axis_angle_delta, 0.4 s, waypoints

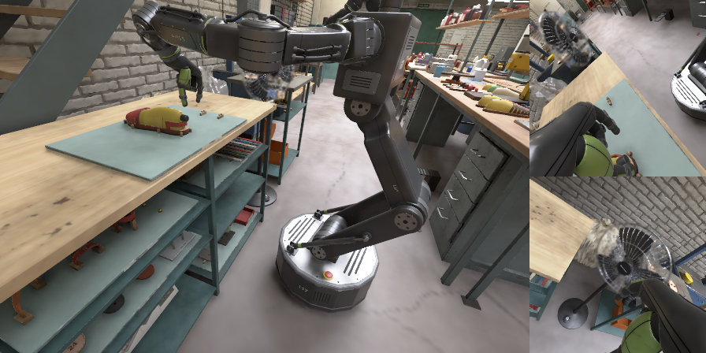R 318 -323 1164, 0 0 -100, 100 -1 0, 83, tips 15 -2 125, 24 96 125, 6 97 125, -10 40 66, -21 39 60. L 426 464 982, 0 3 -100, -19 98 3, 29, tips 16 -17 125, 15 -78 125, 7 -44 67, -10 -42 59, -22 -40 53. Base. Camera -181 959 1178, 46 -72 -52, -82 -57 7

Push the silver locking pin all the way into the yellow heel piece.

right position: 0.0 0.0 0.0; gripper: 8.4; thumb: 0.0 0.0 0.0; index: 0.0 0.0 0.0; middle: 0.0 0.0 0.0; ring: 0.0 0.0 0.0; little: 0.0 0.0 0.0
left position: -2.1 -0.6 5.3; rotation: -0.79 0.61 -0.04 0.3; gripper: 4.0; thumb: -0.1 0.8 0.0; index: 0.0 -0.6 0.0; middle: -0.1 0.0 0.7; ring: 0.0 0.2 0.6; little: 0.1 0.1 0.4
base: 0.0 0.0 0.0
